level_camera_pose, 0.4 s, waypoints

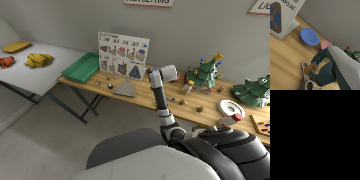R 183 497 437, 0 100 0, 32 0 95, 22, tips 16 30 124, 23 67 126, 6 67 125, -10 43 56, -22 42 51. Base. Camera 615, 0 79 61, 100 0 0
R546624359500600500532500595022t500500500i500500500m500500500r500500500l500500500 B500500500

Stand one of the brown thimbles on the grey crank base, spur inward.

R546624359500600500533500595008t501515495i499492498m500492497l501499501 B486491631
